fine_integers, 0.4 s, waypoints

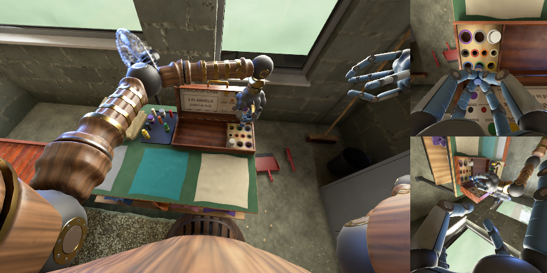R 609 -504 1243, 17 81 -56, 67 33 67, 40, tips 0 -30 179, 146 0 157, 0 30 179, -146 0 157. L 636 -167 991, -1 1 -100, -68 73 1, 12, tips 0 15 179, 17 0 180, 0 -17 180, -15 0 178. Camera 106 -1 1630, 53 4 -85, 7 -100 0
60872,-50364,124263,-10558,-23949,-13551,4047,0,-3009,17889,14577,2,15746,-29,2997,17864,-14580,2,15732,63627,-16693,99081,11539,-29143,-137,1239,0,1484,17947,1750,-11,17956,13,-1715,17974,-1482,3,17840

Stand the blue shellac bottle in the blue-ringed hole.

60861,-50334,124277,-10552,-23947,-13562,4024,0,-3008,17884,14550,2,15809,-30,2982,17855,-14564,2,15754,64413,-20456,97684,11541,-29188,-9,0,0,497,17437,356,-1,17243,191,-209,17176,-393,1,17245
